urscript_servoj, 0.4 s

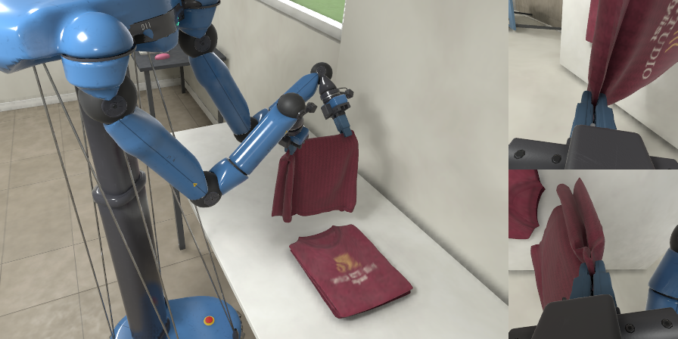R joints -47 27 106 24 -111 167, 375 224 384, -7 48 -87, -95 24 21, 7. L joints 39 19 110 47 -110 -150, 528 384 382, 54 -44 -72, -49 53 -70, 7. Torso joints 837. Base. Camera 602 -856 1050, -25 79 -56, 95 31 2
servoj([-0.8181, 0.4636, 1.8429, 0.4219, -1.9427, 2.9152]) # right
rq_move(235) # right
servoj([0.6834, 0.3332, 1.9216, 0.8180, -1.9248, -2.6099]) # left
rq_move(237) # left
set_torso([0.837])
set_base([0.000, 0.000, 0.0000])

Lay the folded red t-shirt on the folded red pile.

servoj([-0.7387, 0.4605, 1.7471, 0.5376, -1.9225, 2.9200]) # right
rq_move(238) # right
servoj([0.5919, 0.3229, 1.9136, 0.6595, -1.8927, -2.6234]) # left
rq_move(240) # left
set_base([0.000, 0.000, -0.0003])
